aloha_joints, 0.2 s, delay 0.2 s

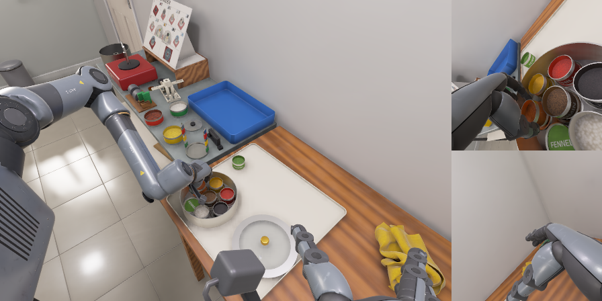R joints 28 66 -4 127 -128 61 -73, 563 -125 1261, 49 76 -43, 84 -55 -1, 96, tips 17 -13 122, 29 106 123, 6 107 125, -18 107 121. L joints 28 75 -76 125 17 -92 113, 412 342 851, -17 24 -96, -73 -68 -4, 28, tips 16 -15 124, 26 -74 125, 6 -45 64, -14 -43 57. Torso joints 727. Base. Camera 411 -214 1543, 13 70 -70, 97 -23 -5
[0.489, 1.303, -1.326, 2.188, 0.289, -1.601, 1.965, 0.30, 0.016, -0.015, 0.124, 0.026, -0.074, 0.125, 0.006, -0.045, 0.064, -0.014, -0.043, 0.057, 0.491, 1.152, -0.063, 2.210, -2.239, 1.067, -1.268, 1.00, 0.017, -0.013, 0.122, 0.029, 0.106, 0.123, 0.006, 0.107, 0.125, -0.018, 0.107, 0.121, 0.727, 0.000, 0.000, 0.000]

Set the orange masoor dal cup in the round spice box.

[0.483, 1.297, -1.330, 2.180, 0.280, -1.595, 1.970, 0.35, 0.016, -0.010, 0.124, 0.027, -0.080, 0.125, 0.006, -0.044, 0.064, -0.014, -0.041, 0.057, 0.490, 1.152, -0.063, 2.210, -2.239, 1.067, -1.268, 1.00, 0.017, -0.013, 0.122, 0.029, 0.106, 0.124, 0.006, 0.107, 0.125, -0.018, 0.107, 0.121, 0.727, 0.000, 0.000, 0.000]
